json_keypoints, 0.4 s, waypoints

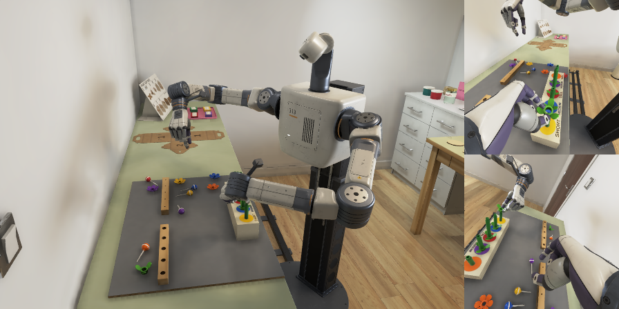R 431 -330 276, -14 14 -98, 70 71 0, 17, tips 15 24 125, 15 70 125, 6 43 74, -10 40 66, -21 39 60. L 413 3 167, -59 -6 -81, -4 100 -4, 5, tips 16 -32 125, 16 -60 126, 7 -44 67, -10 -41 60, -21 -40 54. Base. Camera 1101 789 806, -57 -71 -41, -78 62 1
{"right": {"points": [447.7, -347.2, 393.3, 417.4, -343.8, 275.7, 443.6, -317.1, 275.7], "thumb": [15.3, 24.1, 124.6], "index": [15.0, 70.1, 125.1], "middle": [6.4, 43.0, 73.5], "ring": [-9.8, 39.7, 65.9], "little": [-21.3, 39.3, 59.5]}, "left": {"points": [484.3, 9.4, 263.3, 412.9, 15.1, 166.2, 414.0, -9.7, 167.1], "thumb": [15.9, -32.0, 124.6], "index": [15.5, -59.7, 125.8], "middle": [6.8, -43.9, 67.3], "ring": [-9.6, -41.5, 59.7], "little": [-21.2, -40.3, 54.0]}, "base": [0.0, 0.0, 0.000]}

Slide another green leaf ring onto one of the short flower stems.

{"right": {"points": [447.7, -347.0, 393.4, 417.3, -343.8, 275.8, 443.8, -316.8, 275.8], "thumb": [15.4, 24.2, 124.7], "index": [14.9, 70.5, 125.1], "middle": [6.3, 43.2, 73.8], "ring": [-9.8, 40.0, 65.5], "little": [-21.5, 39.7, 59.0]}, "left": {"points": [486.2, 20.4, 257.8, 412.0, 16.6, 163.0, 414.9, -3.1, 163.6], "thumb": [16.8, -37.2, 123.3], "index": [16.8, -55.1, 124.2], "middle": [6.8, -44.0, 66.8], "ring": [-9.7, -41.7, 59.3], "little": [-20.8, -40.6, 53.5]}}
